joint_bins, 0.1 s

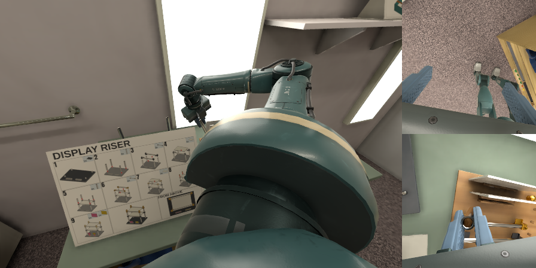R joints 53 97 -64 103 -109 84 37, 323 -604 173, -5 -37 -93, -46 -82 35, 15. L joints 119 68 -107 107 -77 97 -142, 415 339 300, 0 0 -100, 0 -100 0, 110. Torso joints 482. Base. Head -64 38. Camera 67 -78 572, 34 -71 -62, -90 -44 0

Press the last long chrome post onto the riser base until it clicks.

128 121 129 131 125 119 157 0 128 128 128 128 128 128 128 255 128 128 128 128 128 128
